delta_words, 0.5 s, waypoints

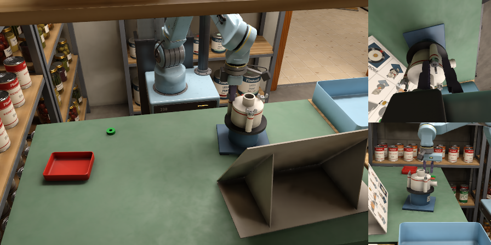R 154 555 863, 0 100 0, 0 0 100, 23. Base. Camera 721, 0 61 79, 100 -1 0

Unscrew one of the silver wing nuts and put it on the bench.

R down 2 away 3 close 23 B500500500
